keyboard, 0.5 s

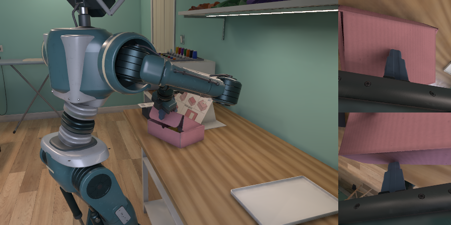R -30 406 1187, -11 88 46, 69 40 -61, 0. L 31 405 1285, 28 91 -31, 61 -42 -68, 0. Base. Camera 530, 0 31 95, 100 -1 0

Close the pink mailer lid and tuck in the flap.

R> d13 f20 w12 L> a3 f8 s3
